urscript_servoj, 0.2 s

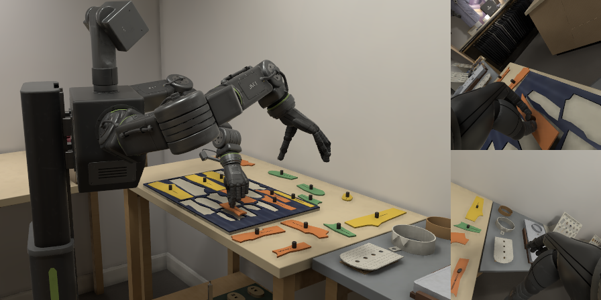R joints 148 74 -128 125 79 -81 65, 457 -322 1121, 0 1 -100, 96 -29 0, 81, tips 13 -10 103, 18 89 104, 3 90 105, -11 90 102, -24 88 86. L joints 97 40 -118 115 102 -32 -27, 407 43 889, -1 1 -100, 0 100 1, 4, tips 13 -26 104, 13 -48 105, 6 -36 60, -8 -34 54, -18 -33 49. Torso joints 712. Base. Camera -68 -1404 1432, 29 93 -24, 95 -30 0
servoj([2.5803, 1.2866, -2.2352, 2.1786, 1.3760, -1.4056, 1.1389]) # right
rq_move(0) # right
set_thumb([0.013, -0.010, 0.103]) # right
set_index([0.018, 0.089, 0.104]) # right
set_middle([0.003, 0.090, 0.105]) # right
set_ring([-0.011, 0.090, 0.102]) # right
set_little([-0.024, 0.088, 0.086]) # right
servoj([1.6879, 0.6985, -2.0631, 2.0090, 1.7779, -0.5540, -0.4731]) # left
rq_move(242) # left
set_thumb([0.013, -0.026, 0.104]) # left
set_index([0.013, -0.048, 0.105]) # left
set_middle([0.006, -0.036, 0.060]) # left
set_ring([-0.008, -0.034, 0.054]) # left
set_little([-0.018, -0.033, 0.049]) # left
set_torso([0.712])
set_base([0.000, 0.000, 0.0000])

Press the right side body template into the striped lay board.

servoj([1.6761, 0.7003, -2.0633, 2.0040, 1.7725, -0.5442, -0.4818]) # left
rq_move(251) # left
set_thumb([0.013, -0.027, 0.104]) # left
set_index([0.013, -0.045, 0.104]) # left
set_ring([-0.008, -0.034, 0.055]) # left
set_base([0.000, 0.000, -0.0001])
